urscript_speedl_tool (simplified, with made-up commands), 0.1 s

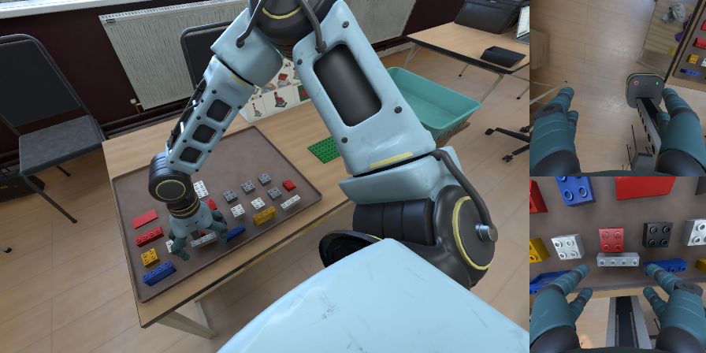R -150 504 217, 5 99 -10, 89 0 45, 74, tips 19 -45 131, 19 45 131, -19 45 131, -19 -45 131. L -482 242 -65, 0 100 0, 72 0 70, 112, tips 19 66 131, 19 -66 131, -19 -66 131, -19 66 131. Head -44 50. Camera 557, 0 77 64, 100 0 0

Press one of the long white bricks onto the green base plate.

right: speedl(in_tool([0.004, -0.001, 0.054, 0.00, 0.00, 0.00]), a=5)
right: rq_move(85)
right: set_thumb([0.000, 0.000, 0.000])
right: set_index([0.000, 0.000, 0.000])
right: set_middle([0.000, 0.000, 0.000])
right: set_ring([0.000, 0.000, 0.000])
left: speedl(in_tool([0.000, 0.000, 0.000, 0.00, 0.00, 0.00]), a=5)
left: rq_move(0)
left: set_thumb([0.000, 0.000, 0.000])
left: set_index([0.000, 0.000, 0.000])
left: set_middle([0.000, 0.000, 0.000])
left: set_ring([0.000, 0.000, 0.000])
set_head([0.00, 0.00])
